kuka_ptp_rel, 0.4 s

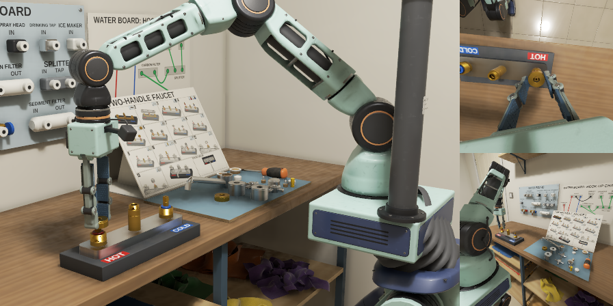R joints -26 45 37 77 -28 67 -134, 414 438 110, 0 0 -100, -35 94 0, 40. Torso joints 271. Base. Camera -403 1182 467, 55 -81 -21, -82 -57 1

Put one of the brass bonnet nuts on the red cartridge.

PTP_REL {A1 -0.13, A2 0.69, A3 -0.30, A4 0.42, A5 -0.39, A6 -1.03, A7 0.25}
GRIP(30.2)
